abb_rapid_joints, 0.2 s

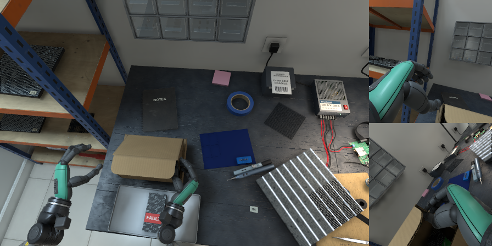R joints 13 22 -39 109 -60 -57 166, 566 -113 126, 91 41 -8, 41 -91 -1, 1, tips 16 37 124, 21 53 125, 4 53 125, -12 52 121, -28 51 109. L joints 14 49 -31 134 -30 -51 116, 527 143 221, 75 -48 -45, -66 -53 -53, 52, tips 15 -13 124, 21 -80 125, 4 -80 125, -12 -81 121, -28 -83 109. Torso joints 220. Base. Camera 350 -191 862, 44 10 -89, 11 -99 -5
T_ROB_R: MoveAbsJ [13.0,22.3,-39.0,109.2,-60.2,-56.6,166.2], vmax, fine, tool0;
T_ROB_R: g_MoveTo 1.2;
T_ROB_R: Set_thumb [16.1,37.1,124.3];
T_ROB_R: Set_index [20.9,53.3,125.0];
T_ROB_R: Set_middle [4.0,53.2,125.2];
T_ROB_R: Set_ring [-12.1,51.9,121.4];
T_ROB_R: Set_little [-27.8,50.6,108.7];
T_ROB_L: MoveAbsJ [13.8,49.4,-30.7,134.5,-30.0,-50.9,116.0], vmax, fine, tool0;
T_ROB_L: g_MoveTo 51.9;
T_ROB_L: Set_thumb [14.6,-13.3,124.4];
T_ROB_L: Set_index [21.3,-80.2,125.1];
T_ROB_L: Set_middle [4.1,-80.0,125.1];
T_ROB_L: Set_ring [-12.5,-80.5,121.5];
T_ROB_L: Set_little [-27.7,-83.0,109.0];
Set_torso [219.6];
Set_base [0.0,0.0,0.0];

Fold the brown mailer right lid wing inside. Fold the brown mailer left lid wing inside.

T_ROB_R: MoveAbsJ [13.1,22.4,-38.9,109.3,-59.8,-56.5,166.0], vmax, fine, tool0;
T_ROB_R: g_MoveTo 0.0;
T_ROB_R: Set_thumb [15.2,45.9,121.4];
T_ROB_R: Set_index [20.7,51.2,123.9];
T_ROB_R: Set_middle [4.2,51.0,124.6];
T_ROB_R: Set_ring [-11.9,50.5,120.9];
T_ROB_R: Set_little [-27.7,50.5,108.7];
T_ROB_L: MoveAbsJ [24.6,49.3,-38.2,134.5,-22.7,-53.5,100.8], vmax, fine, tool0;
T_ROB_L: Set_thumb [14.7,-13.3,124.5];
T_ROB_L: Set_index [21.3,-80.7,125.5];
T_ROB_L: Set_middle [4.1,-80.1,125.7];
T_ROB_L: Set_ring [-12.4,-80.7,121.5];
T_ROB_L: Set_little [-27.7,-82.1,109.1];
Set_torso [218.3];
